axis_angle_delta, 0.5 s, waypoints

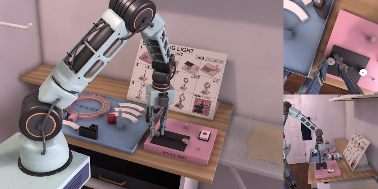R 461 -176 59, 0 0 -100, 62 -78 0, 24. Base. Camera -559 -526 754, 82 34 -45, 41 -91 5

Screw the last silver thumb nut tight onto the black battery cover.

position: 0.0 -0.4 0.0; rotation: 0.00 0.00 -1.00 64.6; gripper: 0.0
base: 0.0 0.0 0.0
